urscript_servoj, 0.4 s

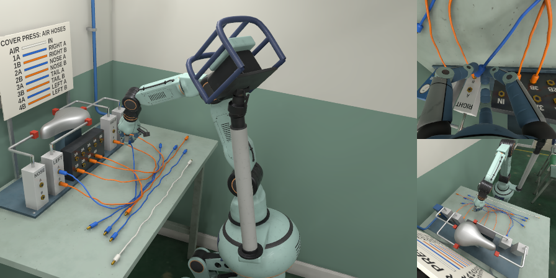R joints 2 6 96 -19 50 -42, 525 -77 116, 26 -26 -93, 64 77 -4, 7, tips 0 -25 146, 2 0 145, -7 1 147. Torso joints 84. Base. Camera -205 1296 919, 23 -87 -44, -95 -30 10
servoj([0.0279, 0.1132, 1.6817, -0.3284, 0.8695, -0.7278])
rq_move(243)
set_thumb([0.000, -0.025, 0.146])
set_index([0.002, 0.000, 0.145])
set_middle([-0.007, 0.001, 0.147])
set_torso([0.084])
set_base([0.000, 0.000, 0.0000])

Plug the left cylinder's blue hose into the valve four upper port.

servoj([-0.0014, 0.0894, 1.6150, -0.2178, 0.8871, -1.0575])
rq_move(219)
set_thumb([0.000, -0.007, 0.138])
set_index([-0.019, -0.012, 0.128])
set_middle([0.021, -0.012, 0.126])
